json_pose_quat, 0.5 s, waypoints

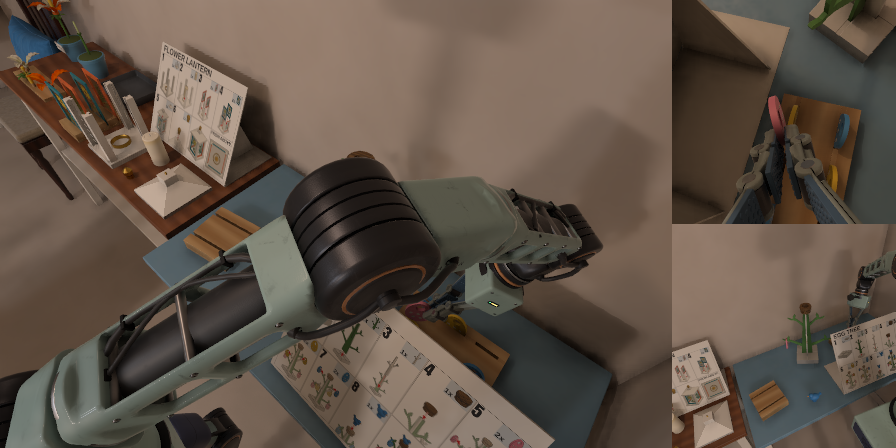R 549 -127 150, -22 34 -92, 83 55 0, 5. Base. Camera 189 -236 780, 45 47 -76, 73 -68 1
{"arm": {"position": [0.549, -0.127, 0.150], "rotation": [0.181, -0.463, -0.862, -0.098], "gripper": 0.005}, "base": [0.000, 0.000, 0.000]}

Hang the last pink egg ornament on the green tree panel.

{"arm": {"position": [0.550, -0.047, 0.142], "rotation": [0.193, -0.210, -0.958, -0.040], "gripper": 0.000}}
